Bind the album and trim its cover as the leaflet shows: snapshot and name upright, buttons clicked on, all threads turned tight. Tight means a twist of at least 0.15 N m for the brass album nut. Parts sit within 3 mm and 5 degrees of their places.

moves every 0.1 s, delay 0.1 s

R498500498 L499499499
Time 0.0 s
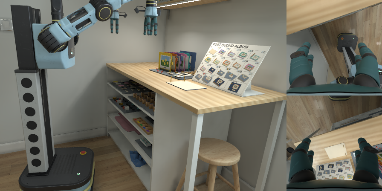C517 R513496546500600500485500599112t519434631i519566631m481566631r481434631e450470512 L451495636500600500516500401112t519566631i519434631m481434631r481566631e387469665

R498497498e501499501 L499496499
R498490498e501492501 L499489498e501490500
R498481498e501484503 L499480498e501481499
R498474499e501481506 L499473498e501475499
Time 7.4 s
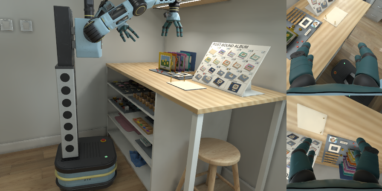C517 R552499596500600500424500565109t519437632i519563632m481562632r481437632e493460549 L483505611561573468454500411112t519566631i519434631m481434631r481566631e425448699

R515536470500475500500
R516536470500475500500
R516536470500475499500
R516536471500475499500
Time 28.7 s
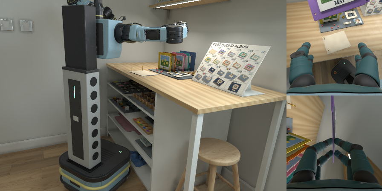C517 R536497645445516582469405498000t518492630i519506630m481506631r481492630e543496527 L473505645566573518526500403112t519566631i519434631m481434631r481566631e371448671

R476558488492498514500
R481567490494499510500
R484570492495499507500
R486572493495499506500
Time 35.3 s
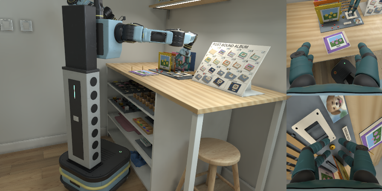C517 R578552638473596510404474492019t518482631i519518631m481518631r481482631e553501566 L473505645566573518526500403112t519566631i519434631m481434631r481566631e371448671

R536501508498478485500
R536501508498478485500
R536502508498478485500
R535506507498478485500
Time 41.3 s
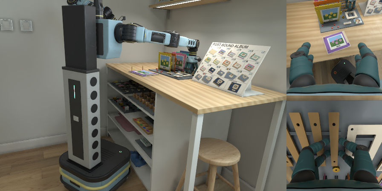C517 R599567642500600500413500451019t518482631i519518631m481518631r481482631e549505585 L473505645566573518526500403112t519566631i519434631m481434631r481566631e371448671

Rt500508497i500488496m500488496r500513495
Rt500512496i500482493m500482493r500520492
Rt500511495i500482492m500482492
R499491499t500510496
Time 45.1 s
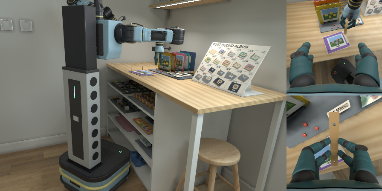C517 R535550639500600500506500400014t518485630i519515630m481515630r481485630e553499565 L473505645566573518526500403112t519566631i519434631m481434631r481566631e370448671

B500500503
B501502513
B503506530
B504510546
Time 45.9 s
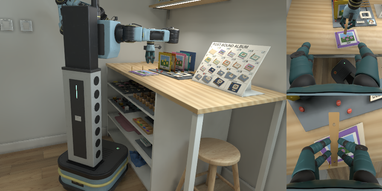C517 R516550664501600500525500403014t518485630i519515630m481515630r481485630e550499592 L454505659561573530545500410112t519566631i519434631m481434631r481566631e351449664

B502506532
B501503514
hold
hold
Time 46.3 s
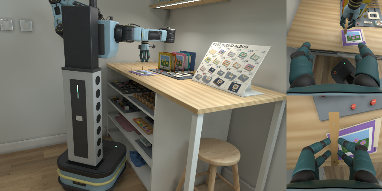C517 R508550673501600500533500406014t518485630i519515630m481515630r481485630e546499607 L447505662559573535552500414112t519566631i519434631m481434631r481566631e342448658

hold
hold
hold
hold
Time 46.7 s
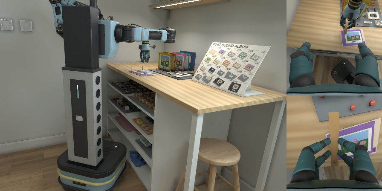C517 R508550673500600500533500405014t518485630i519515630m481515630r481485630e546499606 L447505662559573535551500414112t519566631i519434631m481434631r481566631e342448658

hold
R493500497500497500500
R486500494500493500500
R476500490500487500500
R469501487500484500500
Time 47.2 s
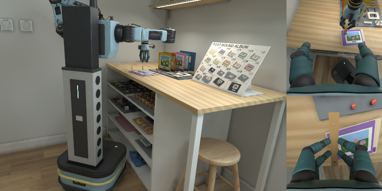C517 R507550672500600500535500406014t518485630i519515630m481515630r481485630e546499607 L447505662559573535551500414112t519566631i519434631m481434631r481566631e342448659

R466504486500482500500
R467509486500482500500
R475514490499487500500
R485518494499492500500t500509497i500482491m500482491r500517493
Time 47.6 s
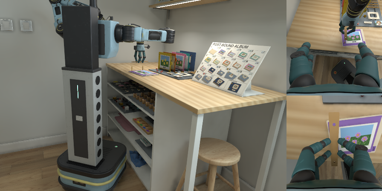C517 R497551668501600500552500415014t518485630i519515630m481515630r481485630e545499609 L447505662559573535551500414112t519566631i519434631m481434631r481566631e342448659

R493514497
hold
hold
Ri500483493m500483493
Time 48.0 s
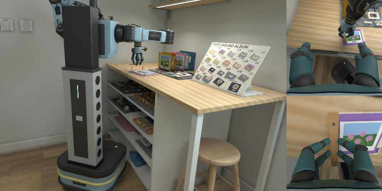C517 R493556667501600499558499418014t518484630i519515630m481515630r481484631e545501611 L447505662559573535551500414112t519566631i519434631m481434631r481566631e342448659

hold
hold
R501504500501500501500
R501508500501501502500
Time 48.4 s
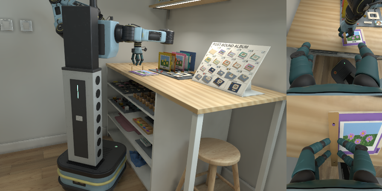C517 R493556667501600499558499418015t518484630i519515630m481515630r481484631e545501611 L447505662559573535551500414112t519566631i519434631m481434631r481566631e342448659

R501511499501501502500
R500511499
R500513499
R499516500
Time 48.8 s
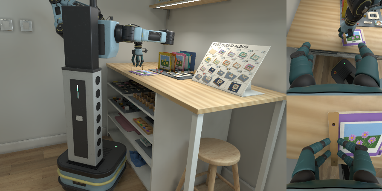C517 R494560667499600500557501418015t518484630i519515630m481515630r481484631e545503610 L447505662559573535551500414112t519566631i519434631m481434631r481566631e342448659

R499518500
R499518499
R500513499
hold
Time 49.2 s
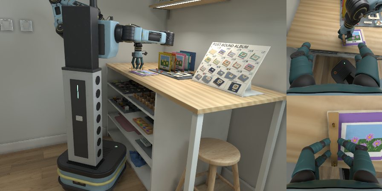C517 R494565667499600500557501418015t518484630i519515630m481515630r481484631e545504610 L447505662559573535551500414112t519566631i519434631m481434631r481566631e342448659

hold
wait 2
Rt500508497i500487495m500487495r500513495
Rt500503499i500496498m500495498r500505498
Rt500499500i500501500m500501500r500499500
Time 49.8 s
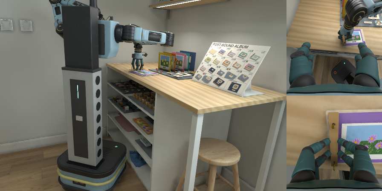C517 R494567667499600500557501418015t518484630i519515630m481515630r481484631e545505610 L447505662559573535551500414112t519566631i519434631m481434631r481566631e342448659

Rt500497500i500503500m500503500r500497500
Rt500495500i500504500m500505500r500495500
Rt500494500i500507500m500507500r500493500
Ri500508501m500508501r500495500
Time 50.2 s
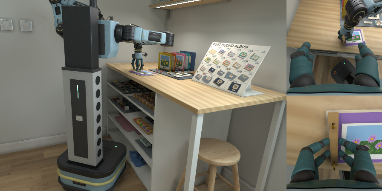C517 R494567667499600500557501418020t518481630i519517630m481518630r481481631e545505610 L447505662559573535551500414112t519566631i519434631m481434631r481566631e342448659

Ri500508501m500507501
R499497499i500506501m500506501
R499487499i500505501
R500473499i500502501m500501501
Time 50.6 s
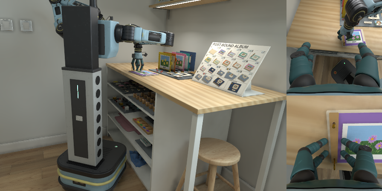C517 R494566667499600500557501418032t518476631i519525630m481525631r481476631e545505610 L447505662559573535551500414112t519566631i519434631m481434631r481566631e342448659

R504455499501503502500i500499500m500498500
R509442499501506503500i500497500
R518436499502511506500m500498500e507478480 Le500500500
R527435499503516509500
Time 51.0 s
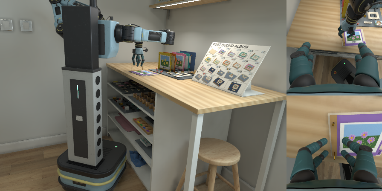C517 R496552667497600502554503416033t518476631i519525631m481525631r481476631e546500606 L447505662559573535551500414112t519566631i519434631m481434631r481566631e342448658

R533439499504520511500
R537444498504521512500
R539453498504522512500
R541461499504522512500t500500501
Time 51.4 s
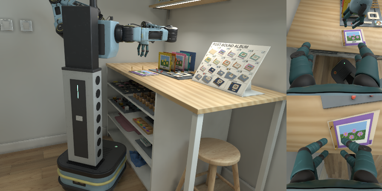C517 R504535667488599507537511408032t518476631i519524631m481524631r481476631e548496598 L447505662559573535551500414112t519566631i519434631m481434631r481566631e342448658

R542471499504522512500
R543479499504522512500
R544486499504522512500
R546492499504522511500
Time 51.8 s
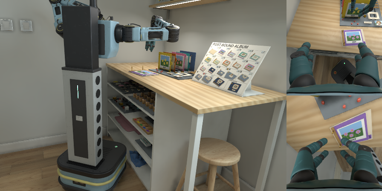C517 R518525667477596516511519403032t518476631i519524631m481524631r481476631e549495588 L447505662559573535551500414112t519566631i519434631m481434631r481566631e342448658

R546495499504522511500
R547498499504523511500
R546499499504523511500
R547500499505523511500
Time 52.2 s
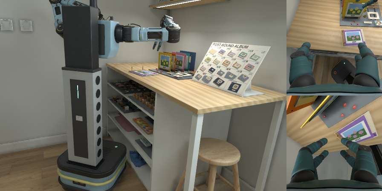C517 R532523667470591527485523404032t518476631i519524631m481524631r481476631e549496580 L447505662559573535551500414112t519566631i519434631m481434631r481566631e342448658

R546500499505522511500
R546500499505522511500
R546500499505522511500
R546500499504523511500
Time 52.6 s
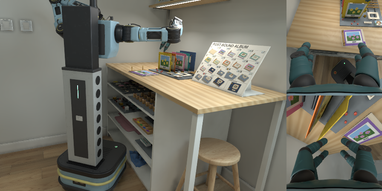C517 R548523668466586539459524412032t518476631i519524631m481524631r481476631e549496574 L447505662559573535551500414112t519566631i519434631m481434631r481566631e342448658

R546500499504523511500
R546499499504523511500
R546499499505523511500
R546500499505522511500
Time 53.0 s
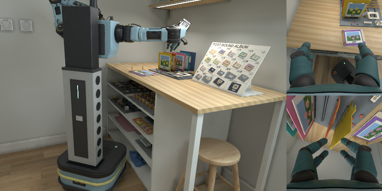C517 R565523668467578553433520429032t518476631i519524631m481524631r481476631e548497572 L447505662559573535551500414112t519566631i519434631m481434631r481566631e342448658

R547501499505522511500
R547502500505523511500
R548505500504523511500
R550508500504523511500
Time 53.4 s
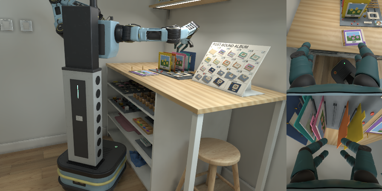C517 R578523668471572563417514446032t518476631i519524631m481524631r481476631e548497573 L447505662559573535551500414112t519566631i519434631m481434631r481566631e342448658

R553514500504522511500
R555522501505521511500
R547532504507518510500
R535540507510513508500
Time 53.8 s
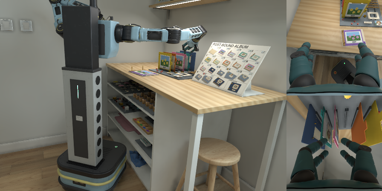C517 R598528668479564574405503470032t518476631i519524631m481524631r481476631e549499581 L447505662559573535551500414112t519566631i519434631m481434631r481566631e342448658

R520541509511509505500
R509536509510505503500e499511513
R502524506507503501500
R499512503
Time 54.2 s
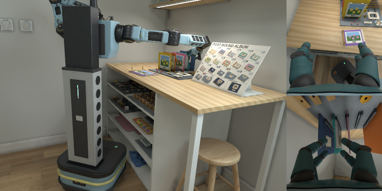C517 R605540671482554582402499479032t518476631i519524631m481524631r481476631e549503586 L447505662559573535551500414112t519566631i519434631m481434631r481566631e341448658

hold
hold
hold
hold
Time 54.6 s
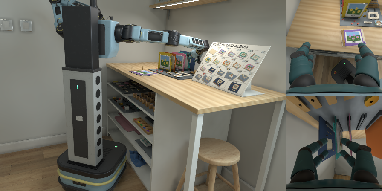C517 R605543672483553583402500480032t518476631i519524631m481524631r481476631e549503586 L447505662559573535551500414112t519566631i519434631m481434631r481566631e342448658

hold
hold
hold
R497498499
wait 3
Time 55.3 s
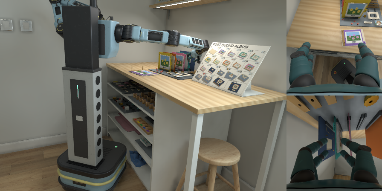C517 R605542672483553583402500480032t518476631i519524631m481524631r481476631e549503586 L447505662559573535551500414112t519566631i519434631m481434631r481566631e342448658

hold
R498499502504500501500t500506500i500495500m500495500r500504500
R496500506508500501500
R494501510514500503500i500495500m500495500r500504500
R492502512518500503500t500503499m500497499
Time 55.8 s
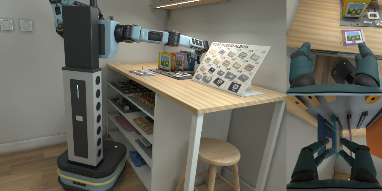C517 R604542673482548586402500480023t518481632i519520631m481521631r481479631e549503586 L447505662559573535551500414112t519566631i519434631m481434631r481566631e342448658

R492503514521500504500t500506498i500492498m500491498r500508498
R492503514522500504500t500499500i500499500m500499500r500502500
R492503515522500505500t500498501
R491503515521501504500t500497501m500505502r500498501
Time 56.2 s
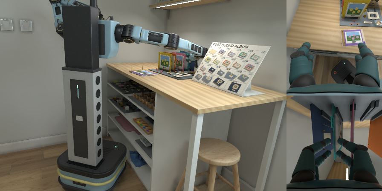C517 R602543677480527594402500479016t518484631i519516630m481513630r481484630e549508588 L447505662559573535551500414112t519566631i519434631m481434631r481566631e342448658

R490503515518501503500m500506502
R491503514514501502500m500507502
Rm500508502
Rm500508502
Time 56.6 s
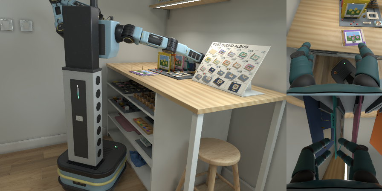C517 R601543681479508598402500479019t518482631i519517631m481515631r481482631e547514593 L447505662559573535551500414112t519566631i519434631m481434631r481566631e341449659

Rm500508501
Rm500508501
R496500503500501499500m500508501
Rm500508501
Rt500506500i500496500m500499501r500504500
Rm500496500
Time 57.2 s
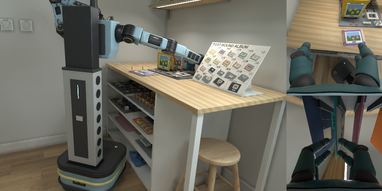C517 R601543681479505598402499479019t518482631i519518631m481517631r481482631e547516595 L447505662558573535551500414112t519566631i519434631m481434631r481566631e341449658

Rt500506500i500495500m500496500r500505500
Rt500506500i500495500m500495500r500505500
Rt500506499i500496500m500496500r500504500
Rt500506499i500495500m500496500r500505500
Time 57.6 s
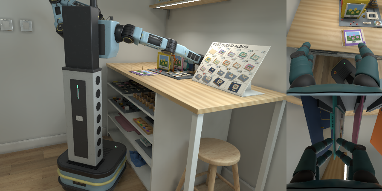C517 R600544682479505598402500479007t518489631i519513631m481510631r481487631e547516595 L447505662558573535551500414112t519566631i519434631m481434631r481566631e341449658

Rt500500499i500495500m500501500r500505500
Ri500495500r500505500
Rt500501500i500497500m500499500r500501500
Rt500512495i500485492m500483492r500516492
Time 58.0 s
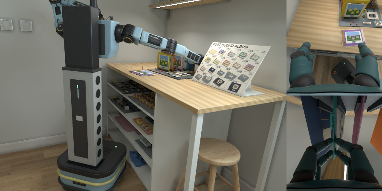C517 R600544682480505598402500480001t518491631i519508631m481509631r481491631e547516595 L447505662558573535551500414112t519566631i519434631m481434631r481566631e341448658

Rt500523488i500471480m500469481r500530480
R498499501t500528481i500462468m500463471r500539468
R498497500i500464470m500465472
R500487498
